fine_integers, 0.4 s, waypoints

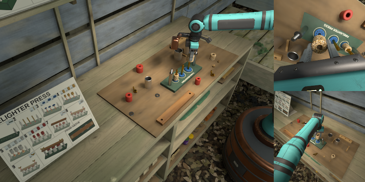R 712 44 136, 0 0 -100, -35 94 0, 43. Camera 513 1213 960, 31 -64 -70, -90 -44 0
71192,4418,13635,5596,-30909,35,4270

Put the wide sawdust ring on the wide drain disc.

71217,4393,7467,5595,-30916,36,3399
